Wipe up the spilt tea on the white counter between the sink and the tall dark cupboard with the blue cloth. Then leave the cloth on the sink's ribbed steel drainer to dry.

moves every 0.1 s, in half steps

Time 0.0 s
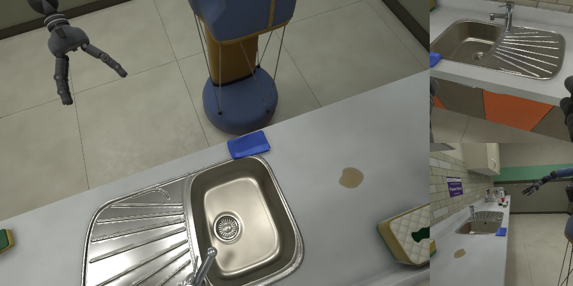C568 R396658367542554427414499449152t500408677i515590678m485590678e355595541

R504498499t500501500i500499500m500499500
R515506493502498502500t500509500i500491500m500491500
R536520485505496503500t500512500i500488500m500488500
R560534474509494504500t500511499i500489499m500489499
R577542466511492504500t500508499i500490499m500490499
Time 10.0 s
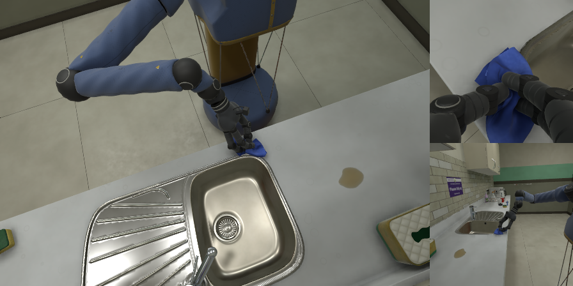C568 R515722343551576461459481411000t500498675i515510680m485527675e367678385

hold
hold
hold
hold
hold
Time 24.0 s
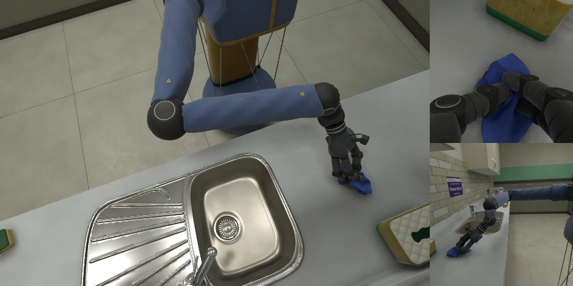C568 R605720311547564440432483429000t500498675i515510680m485527675e456655336

R502498502
hold
R507498507
R517496515
R523496514
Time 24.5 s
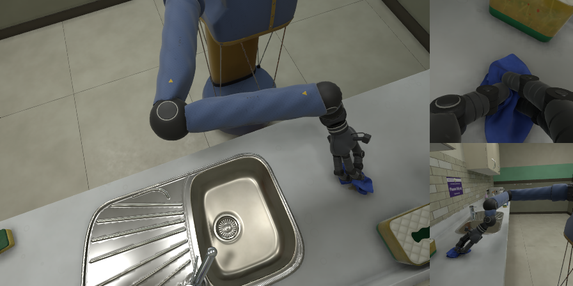C568 R607720312547564440432483429000t500498675i515510680m485527675e458655336

R523496504
R513498491
R498498482
R483498475
R475496476
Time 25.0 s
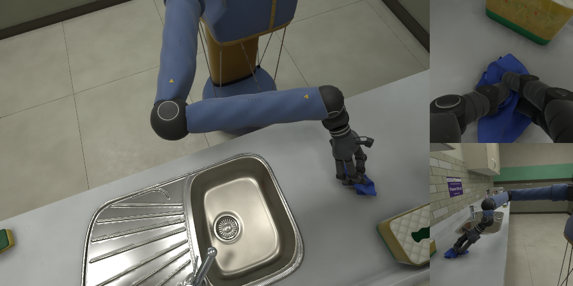C568 R607720308547564440432483429000t500498675i515510680m485527675e458655336

R472496481
R469496488
R471498500
R476498513
R491498526
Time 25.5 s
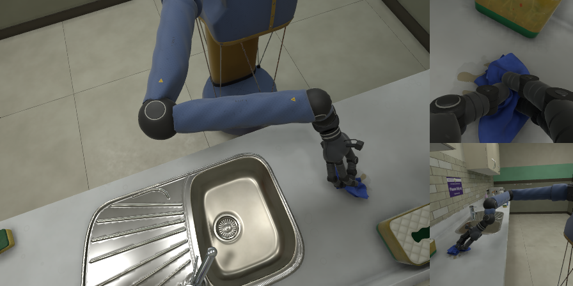C568 R600720307547564440432483429000t500498675i515510680m485527675e450655337

R506496531
R521498535
R532498537
R537498533
R540496527
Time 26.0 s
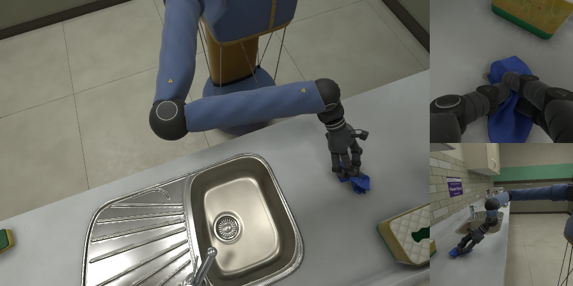C568 R606720315547564440432483429000t500498675i515510680m485527675e458655336

R543496520
R543496512
R534498497
R521498484
R500498471
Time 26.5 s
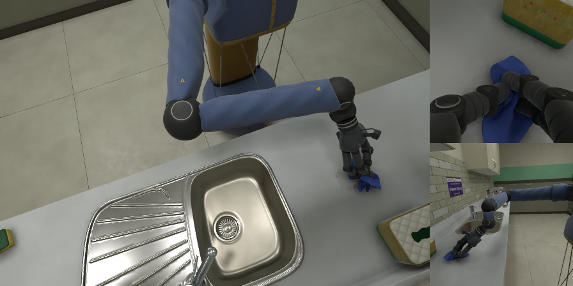C568 R614720314547565440432483429000t500498675i515510680m485527675e467655335

R485496464
R472496463e456500503
R467496466e452496503
R461498469
R456500474
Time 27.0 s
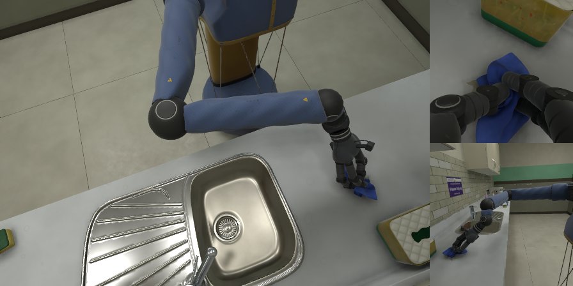C568 R606720305547564440432483429000t500498675i515510680m485527675e457654336

R455498478
R455498487
R461498500
R470498514
R487496527
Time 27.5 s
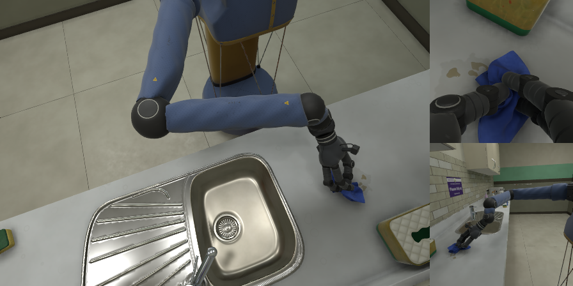C568 R596720304547564440432483429000t500498675i515510680m485527675e446654337

R505496538
R522496540
R533498542
R541498541
R545498540
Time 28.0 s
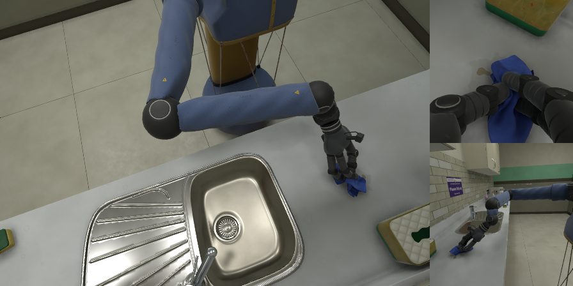C568 R603720314547564440432483429000t500498675i515510680m485527675e453654336

R550496537
R554496534
R553496528
R551498520
R542498504
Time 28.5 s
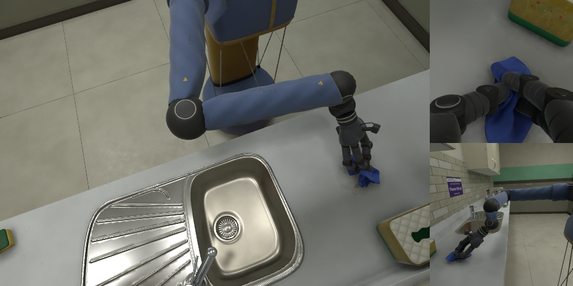C568 R616720320547564440432483429000t500498675i515510680m485527675e470654335

R528498486
R506496470
R487496464
R472498461
R463498456
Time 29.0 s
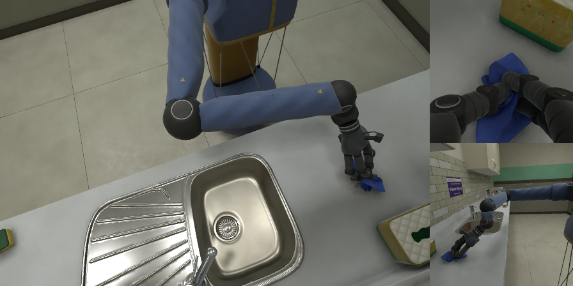C568 R614720311547564440432483429000t500498675i515510680m485527675e467654335

R457498460
R454498462
R450498465
R451496469
R448498476
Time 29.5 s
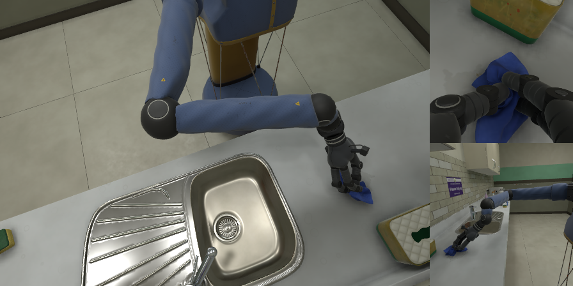C568 R603720302547564440432483429000t500498675i515510680m485527675e452654336

R449498481
R456498494
R468496512
R483492528
R499484537
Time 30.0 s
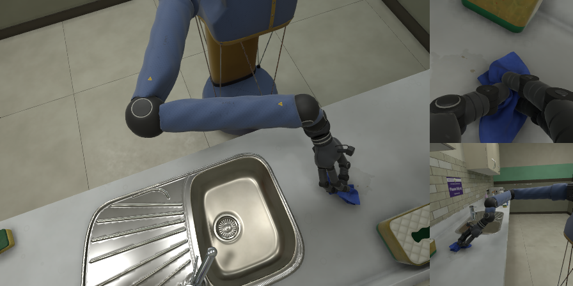C568 R593720303548564440432483429000t500498675i515510680m485527675e441654338

R501464536
R494440532
R476428533
R456432545
R440442559e457454509
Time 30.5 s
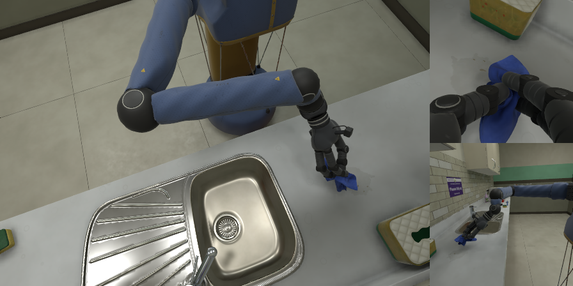C568 R588707312548564440432483429000t500498675i515510680m485527675e439646338

R430450567
R426454570
R426458570
R435460564e453448518
R449470551e465436517
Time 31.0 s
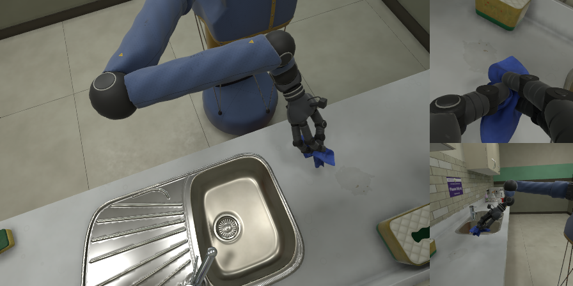C568 R568694330548564440432483429000t500498675i515510680m485527675e427634342

R468478533e476444515
R487490517
hold
hold
hold
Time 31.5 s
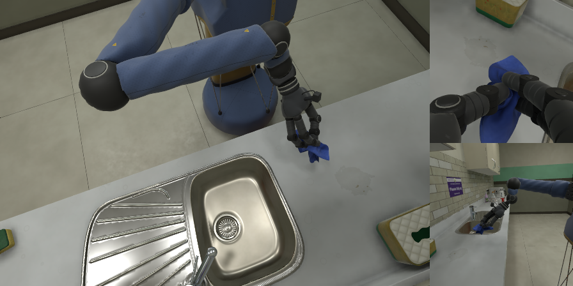C568 R565693333547564440432483429000t500498675i515510680m485527675e425626344

hold
R501496504
R503496504
hold
hold
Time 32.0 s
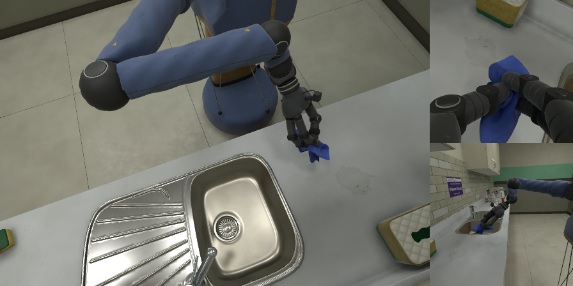C568 R565693333547564440432483429000t500498675i515510680m485527675e425626344

hold
hold
hold
R524506487
R549516472
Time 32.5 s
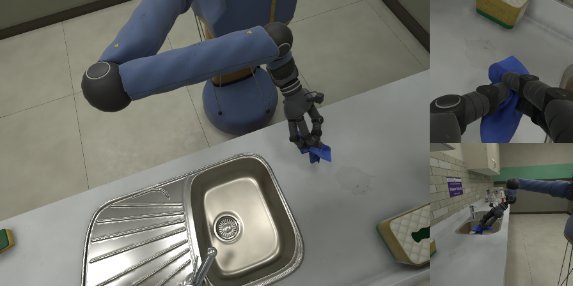C568 R568694331547564440432483429000t500498675i515510680m485527675e426626343

R571526457
R582532451
R587534446e558536482
R589534446
R589532446
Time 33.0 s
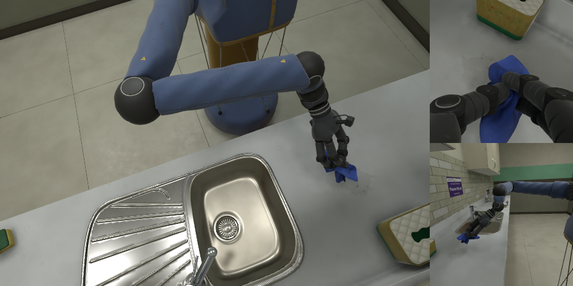C568 R590703316547565440432483429000t500498675i515510680m485527675e443634338

R589534446
R583540445498500500500
R571544449
R547548458
R524548467
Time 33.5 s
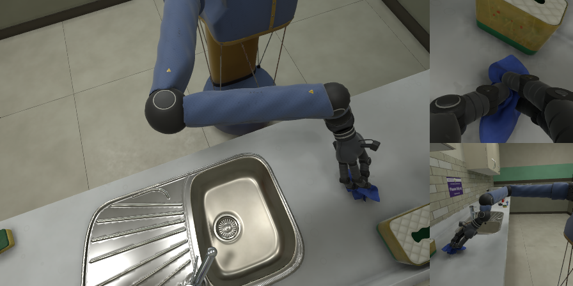C568 R607715303546565440432482429000t500498675i515510680m485527675e458643336

R509538472
R509524474
R517512480
R527502493
R531498504
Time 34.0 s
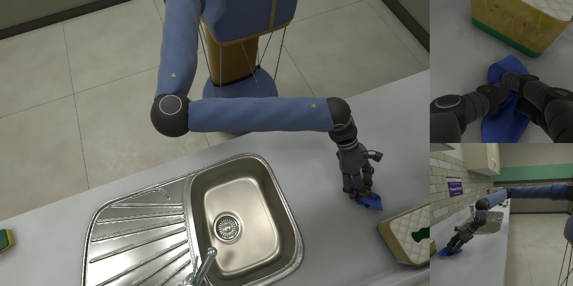C568 R612720297547565440432483429000t500498675i515510680m485527675e461648335

R532496516
R527496523
R520496529
R508498531
R494498530
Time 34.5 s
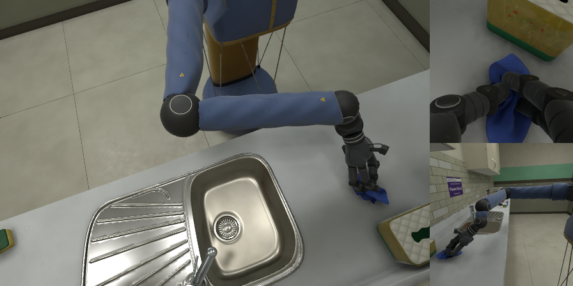C568 R616720303547565439432483429000t500498675i515510680m485527675e467648335

R480498520
R471498506
R470498492
R474498483
R481498475
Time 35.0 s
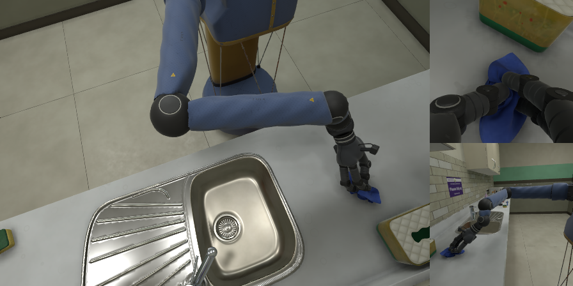C568 R609720302547564439432483429000t500498675i515510680m485527675e460648335

R491498473
R506496476
R519496484
R528496498
R531498512
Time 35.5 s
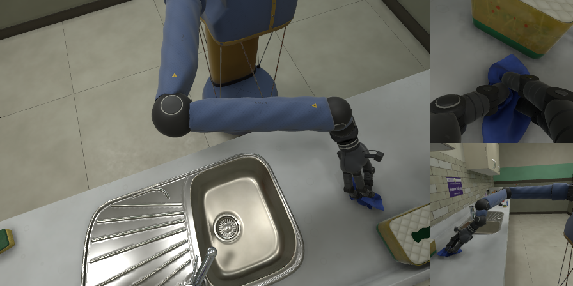C568 R612720298547565440432483429000t500498675i515510680m485527675e461648335

R527496523
R520496527
R503496528
R489494525
R484472513
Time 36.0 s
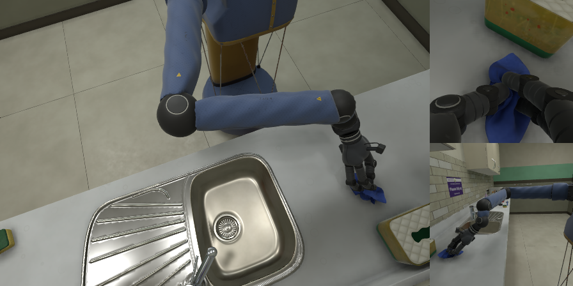C568 R613719304547565439432482429000t500498675i515510680m485527675e465648335

R487448507
R480434514
R462434526
R438442539
R418458549500500500500e430470506
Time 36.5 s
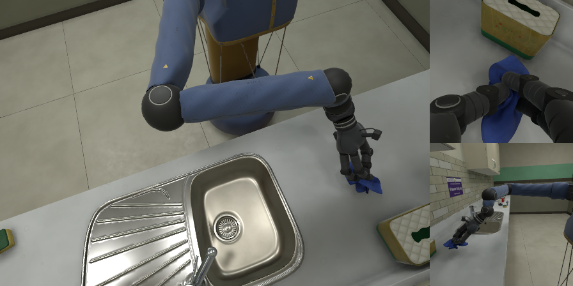C568 R603705310547564440432483429000t500498675i515510680m485527675e457640336

R409468555e420474510
R407468557e423476511
R410470559e422476516
R407468557
R409470557
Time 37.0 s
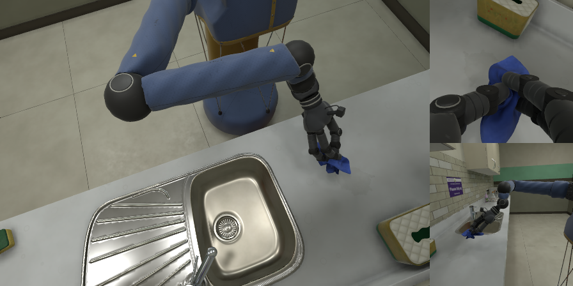C568 R579697324548564439432483429000t500498675i515510680m485527675e437632340

R413472554
R429476545e435462523
R447482533e449450522
R475488519e474460515
R494496509
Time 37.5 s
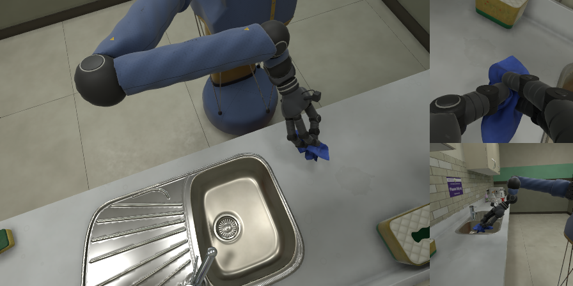C568 R565692333547564439432483429000t500498675i515510680m485527675e424622345

hold
hold
hold
R501496504
hold
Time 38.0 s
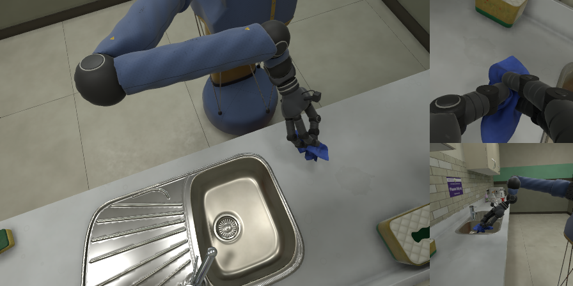C568 R565693333547564440432483429000t500498675i515510680m485527675e424621345

hold
hold
hold
hold
hold
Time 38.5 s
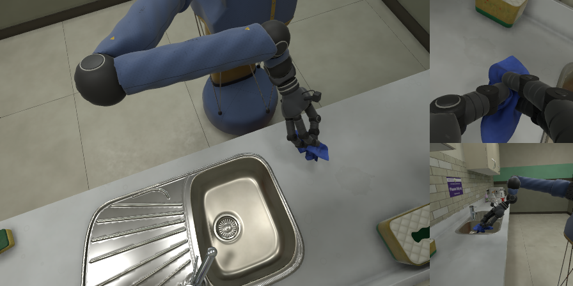C568 R565693333547564440432483429000t500498675i515510680m485527675e425621345

R475498497500504500500
R447498488500506500500
R419498481500508500500
R406498480500510500500
R400500477498512500500e393518548
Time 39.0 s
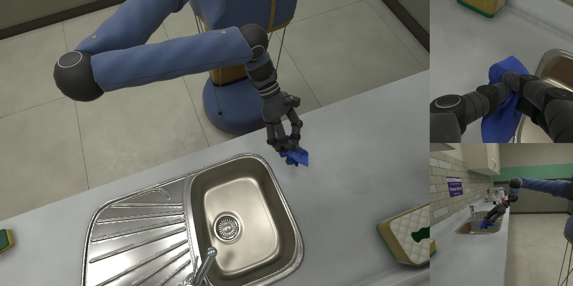C568 R546693328543564437428483433000t500498675i515510680m485527675e409624351

R399500475498512500500
R400498477500512500500
R399500475500512500500
R399500475500512500500e399524569
R399500475500512500500
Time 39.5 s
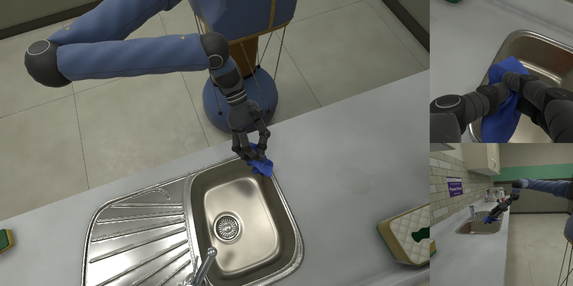C568 R519694321536564432421483441000t500498675i515510680m485527675e383630366

R398498477500512500500
R398498477500512500500
R399498475498514502500
R401500473498512502500
R401500473500512500500e424520590
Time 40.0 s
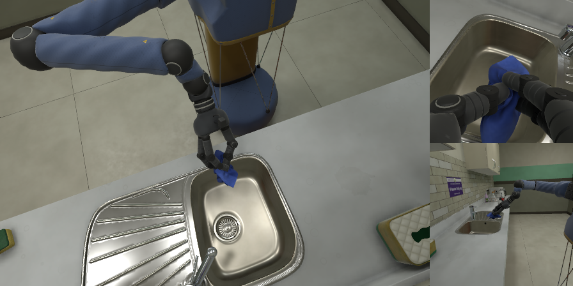C568 R491694314528564429415482450000t500498675i515510680m485527675e361637386

R400500471500512500500
R402498466498514500500
R405502462498514500500
R406504457500512500500
R409504453500512500500t500525484
